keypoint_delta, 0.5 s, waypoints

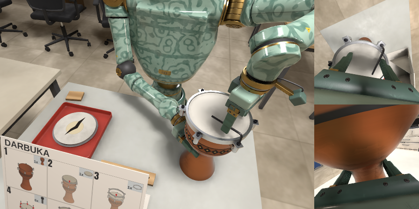R 204 602 371, 60 10 -79, -80 0 -60, 82. L 230 392 329, 0 100 0, -74 0 -68, 80. Base. Camera 732, 4 72 69, 100 -5 0

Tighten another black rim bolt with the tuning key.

R500500500492499494509499506 L484507465524498475523497475 B500500500
